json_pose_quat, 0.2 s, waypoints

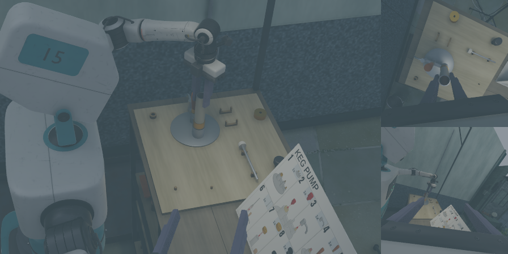R 318 -332 1323, 48 86 -13, 85 -43 31, 128. L 499 320 1028, 0 0 -100, 53 -85 0, 33. Base. Camera 72 -948 2212, 21 68 -70, 97 -25 6
{"right": {"position": [0.318, -0.332, 1.323], "rotation": [0.240, -0.581, -0.477, -0.614], "gripper": 0.128}, "left": {"position": [0.499, 0.320, 1.028], "rotation": [0.001, 0.961, 0.276, 0.000], "gripper": 0.033}, "base": [0.000, 0.000, 0.000]}

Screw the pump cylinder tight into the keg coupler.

{"left": {"position": [0.500, 0.321, 1.027], "rotation": [0.001, 1.000, 0.025, 0.000], "gripper": 0.023}}
